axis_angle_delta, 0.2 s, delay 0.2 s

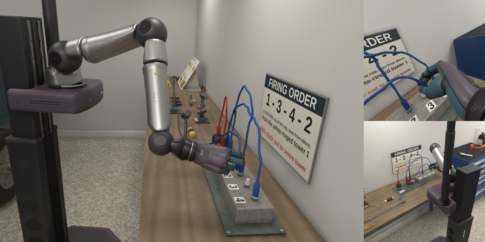R 673 -239 960, 73 50 -46, 65 -72 24, 11, tips 14 34 124, 23 60 126, 7 59 125, -10 43 56, -22 41 51. Base. Camera 525 -989 1329, -3 95 -32, 100 5 5

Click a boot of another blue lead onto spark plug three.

position: 3.0 0.6 -0.1; rotation: 0.83 -0.07 -0.56 17.9; gripper: 0.0; thumb: 0.5 2.8 -1.2; index: -0.2 -1.5 -0.5; middle: -0.1 -1.1 -0.5; ring: 0.0 0.0 0.0; little: 0.0 0.0 0.0
base: 0.0 0.0 0.0
